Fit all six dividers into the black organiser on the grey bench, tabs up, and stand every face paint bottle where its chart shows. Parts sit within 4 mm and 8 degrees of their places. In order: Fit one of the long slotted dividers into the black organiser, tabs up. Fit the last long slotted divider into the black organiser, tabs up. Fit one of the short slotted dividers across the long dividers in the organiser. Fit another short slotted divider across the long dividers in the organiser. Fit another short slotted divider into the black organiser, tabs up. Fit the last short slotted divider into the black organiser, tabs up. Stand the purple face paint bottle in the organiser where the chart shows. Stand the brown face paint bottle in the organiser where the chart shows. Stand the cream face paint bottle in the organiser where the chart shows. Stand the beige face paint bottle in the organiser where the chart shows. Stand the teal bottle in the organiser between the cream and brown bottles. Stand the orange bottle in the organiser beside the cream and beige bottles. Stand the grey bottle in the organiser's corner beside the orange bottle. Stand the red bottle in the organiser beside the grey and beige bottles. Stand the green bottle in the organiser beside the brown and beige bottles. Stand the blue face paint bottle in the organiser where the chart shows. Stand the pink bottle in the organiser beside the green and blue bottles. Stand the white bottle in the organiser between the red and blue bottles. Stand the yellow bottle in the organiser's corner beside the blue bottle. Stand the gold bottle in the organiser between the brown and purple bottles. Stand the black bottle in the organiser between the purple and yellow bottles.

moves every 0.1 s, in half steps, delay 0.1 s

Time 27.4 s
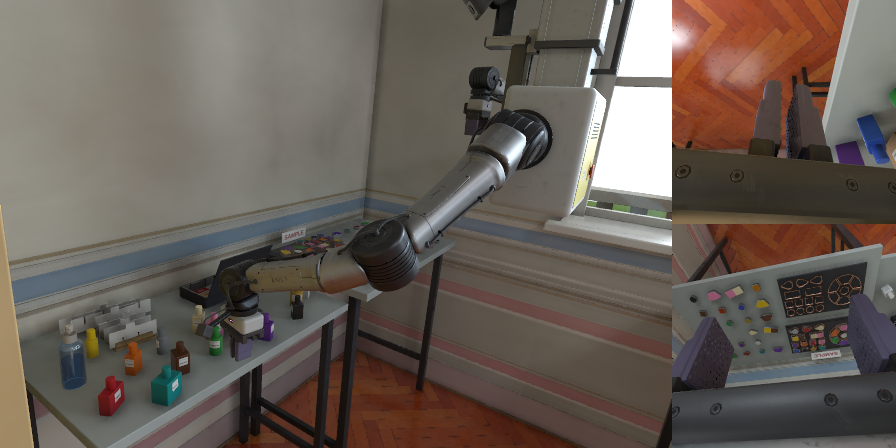C515 R617513614500600500443500418094e683491655 L455637455500600500430500571009e525561426

B527501502
B535501502
B542500503
B548500504
B554500504
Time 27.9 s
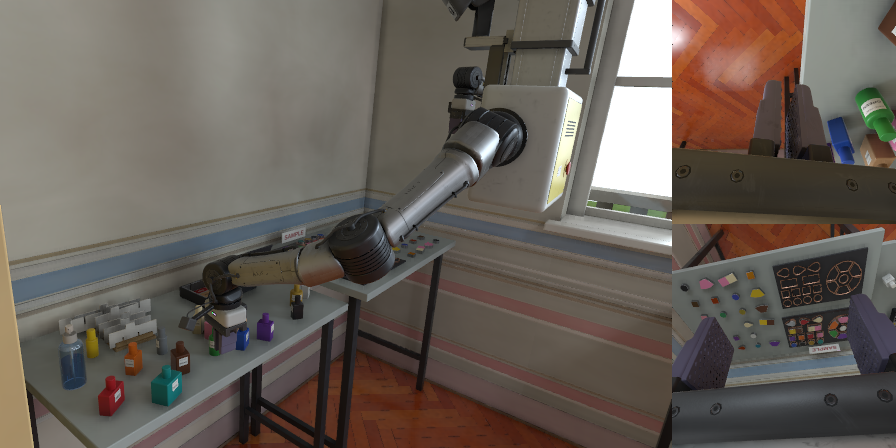C515 R603512623500600500443500418094e670491664 L443637463500600500429500571009e513561434

B559500505
B563500505
B567500505
B570500505
B572499506
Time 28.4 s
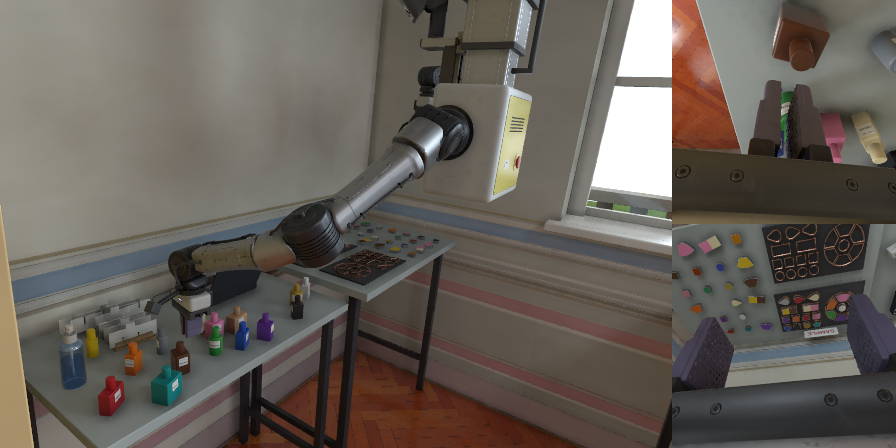C515 R576512640500600500445500417094e641491682 L418637477500600500428500569009e489561450

B573498506
B573499506
B573499505
B571498505
B569497505
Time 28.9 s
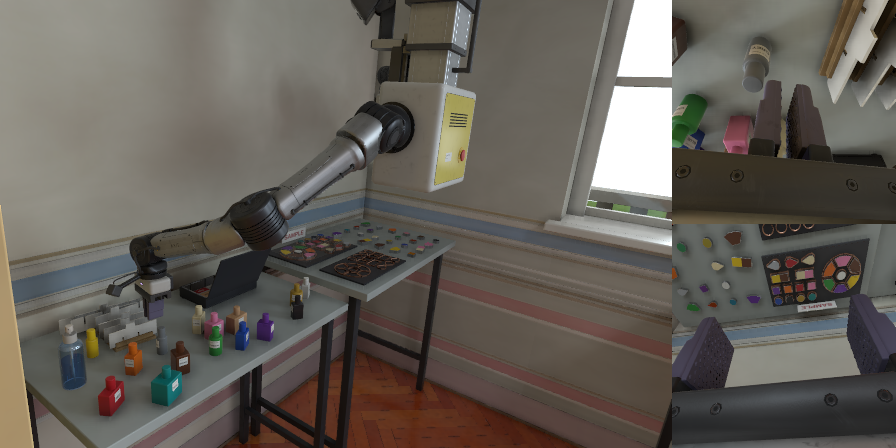C515 R541512661500600500446500416094e606491705 L387637495500600500427500568009e459561469

B565497505
B561498505
B557498505
B551497504
B545497503
